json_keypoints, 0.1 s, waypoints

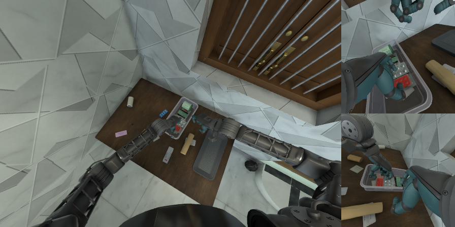R 381 -185 920, -9 17 -98, 90 43 0, 27, tips 16 17 107, 16 76 107, 6 43 74, -10 40 66. L 420 -70 811, -16 -16 -98, -77 63 2, 26, tips 17 -18 107, 16 -75 108, 6 -43 74, -10 -40 66. Base. Head -6 69. Camera 216 -6 1604, 36 -4 -93, -10 -99 0
{"right": {"points": [391.9, -205.8, 1037.4, 360.1, -195.1, 919.8, 402.8, -174.6, 919.6], "thumb": [16.0, 17.4, 106.8], "index": [16.4, 76.3, 107.3], "middle": [6.4, 43.4, 74.3], "ring": [-9.8, 40.4, 66.1]}, "left": {"points": [438.3, -51.5, 927.7, 402.0, -56.0, 811.1, 437.4, -84.9, 810.2], "thumb": [16.7, -18.5, 106.8], "index": [16.3, -74.9, 107.6], "middle": [6.2, -43.4, 73.7], "ring": [-10.0, -39.9, 65.9]}, "base": [0.0, 0.0, 0.000], "head": [-0.101, 1.198]}

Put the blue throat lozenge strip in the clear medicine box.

{"right": {"points": [392.0, -205.3, 1036.9, 360.1, -194.7, 919.3, 402.9, -174.2, 919.1], "thumb": [16.0, 17.4, 106.7], "index": [16.3, 76.2, 108.2], "middle": [6.4, 43.4, 74.2], "ring": [-9.8, 40.4, 66.5]}, "left": {"points": [440.1, -51.1, 956.2, 404.6, -55.4, 839.4, 439.1, -84.2, 838.7], "thumb": [16.2, -19.5, 106.3], "index": [15.9, -74.7, 107.7], "middle": [6.2, -43.5, 73.4]}, "head": [-0.102, 1.197]}
